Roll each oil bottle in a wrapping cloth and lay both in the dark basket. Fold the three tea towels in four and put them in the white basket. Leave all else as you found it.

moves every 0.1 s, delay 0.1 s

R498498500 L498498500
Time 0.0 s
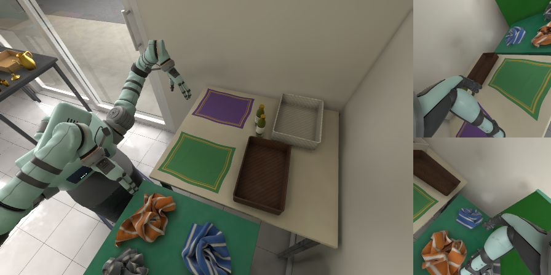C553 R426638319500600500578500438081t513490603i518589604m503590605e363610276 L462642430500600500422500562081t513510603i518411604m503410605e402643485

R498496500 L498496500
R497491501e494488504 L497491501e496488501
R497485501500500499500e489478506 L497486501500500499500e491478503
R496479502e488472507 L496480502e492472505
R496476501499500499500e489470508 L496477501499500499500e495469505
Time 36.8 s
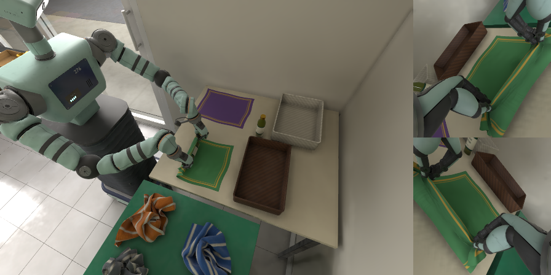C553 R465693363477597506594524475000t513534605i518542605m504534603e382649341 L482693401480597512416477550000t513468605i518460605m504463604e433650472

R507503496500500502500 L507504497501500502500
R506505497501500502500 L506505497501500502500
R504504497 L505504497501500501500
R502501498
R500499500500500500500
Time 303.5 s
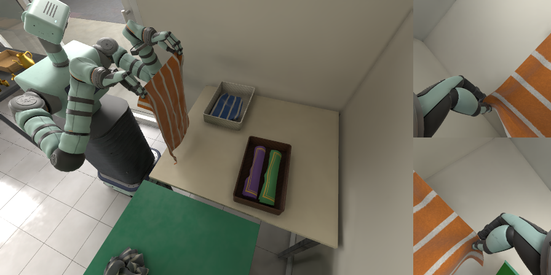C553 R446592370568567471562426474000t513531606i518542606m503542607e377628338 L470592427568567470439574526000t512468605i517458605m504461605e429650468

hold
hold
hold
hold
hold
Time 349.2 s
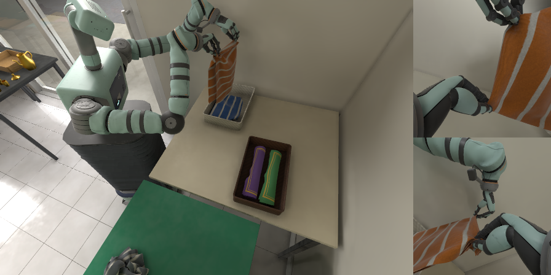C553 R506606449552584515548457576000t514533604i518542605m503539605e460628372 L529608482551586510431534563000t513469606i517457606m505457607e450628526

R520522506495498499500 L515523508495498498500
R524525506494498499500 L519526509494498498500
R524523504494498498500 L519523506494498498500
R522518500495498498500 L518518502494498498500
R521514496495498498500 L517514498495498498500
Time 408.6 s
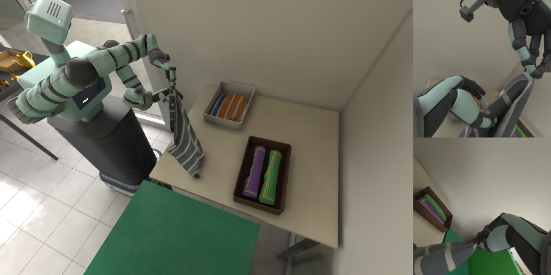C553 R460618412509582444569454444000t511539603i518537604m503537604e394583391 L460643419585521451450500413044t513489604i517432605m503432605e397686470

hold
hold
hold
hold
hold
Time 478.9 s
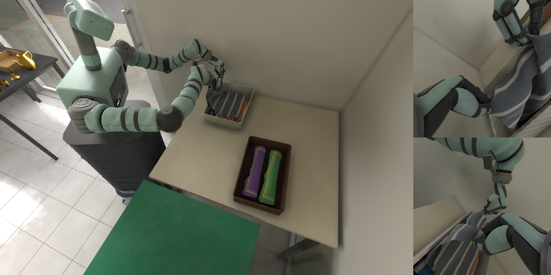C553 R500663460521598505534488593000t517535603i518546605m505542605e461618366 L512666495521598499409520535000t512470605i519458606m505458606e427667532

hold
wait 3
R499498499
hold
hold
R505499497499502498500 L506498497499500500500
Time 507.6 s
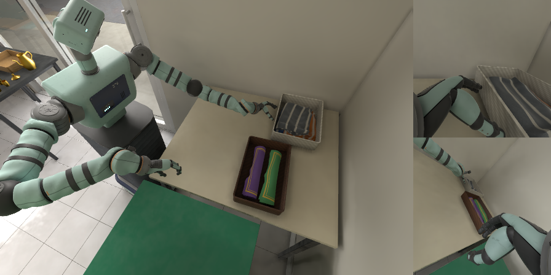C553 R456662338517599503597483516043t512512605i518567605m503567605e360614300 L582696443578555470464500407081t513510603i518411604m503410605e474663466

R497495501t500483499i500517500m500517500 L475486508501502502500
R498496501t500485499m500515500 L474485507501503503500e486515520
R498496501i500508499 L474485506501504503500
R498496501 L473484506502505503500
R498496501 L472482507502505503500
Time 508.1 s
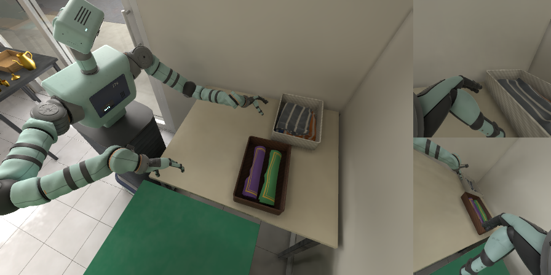C553 R456660338517598503597483516081t512491603i518587605m503589605e360613300 L568689447573560467459500409081t513510603i518411604m503410605e465675478

R498496501 L471481506502505503500
R498496501 L470481505502505504500e488509512
R498496500 L470480505502505504500
R498496501 L469478505502505503500
R497495501 L467477505501505503500
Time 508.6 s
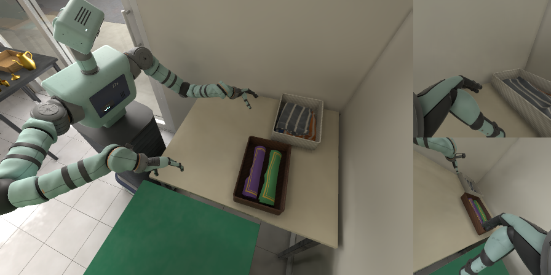C553 R455659338517598503597483516081t512490603i518588605m503589605e359612300 L552679450566566463450501413081t513510603i518411604m503410605e457681486

R497495501 L466477504501505504500e489507501
R497495501 L466475504502505504500
R498495501 L468476504502505503500
L479485502501503502500
R499498501
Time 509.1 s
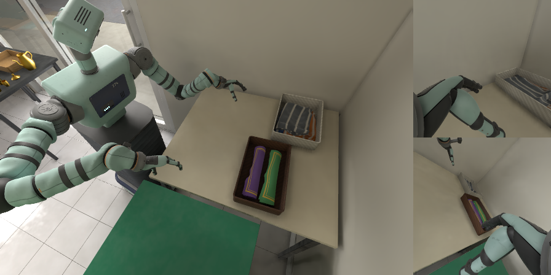C553 R454657339517598503597483516081t512490603i518588605m503589605e358611300 L535667452558570459443500418081t513510603i518411604m503410605e451685486

L499498500
hold
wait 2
L499498500
R498499500 L500499499
hold
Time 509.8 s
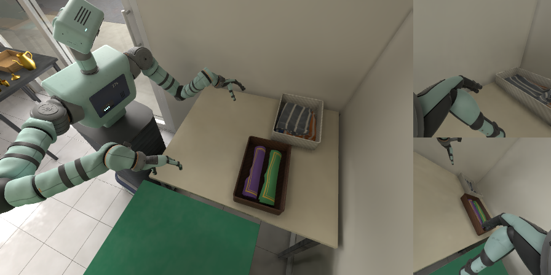C553 R454657339517598503597483516081t512490603i518588605m503589605e358611300 L534667452558571459443500418081t513510603i518411604m503410605e450686485

hold
L499498501
hold
hold
hold
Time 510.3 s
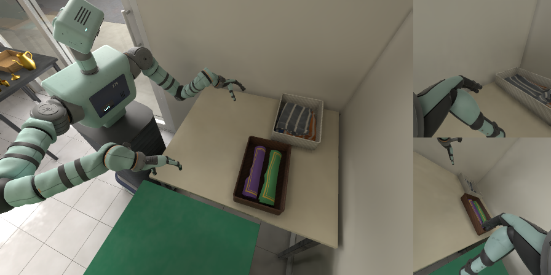C553 R454657339517599503597483516081t512490603i518588605m503589605e358611300 L535667452558571459443500418081t513510603i518411604m503410605e451686485

hold
hold
hold
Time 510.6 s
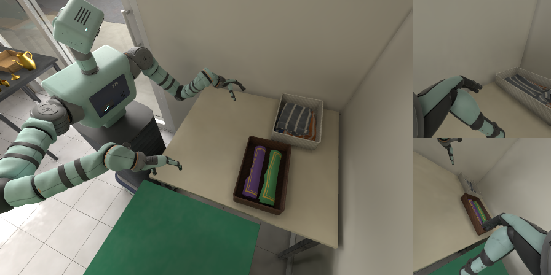C553 R454657339517599503597483516081t512490603i518588605m503589605e358611300 L535667452558571459443500418081t513510603i518411604m503410605e450686485

hold
hold
hold
hold
hold
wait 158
done
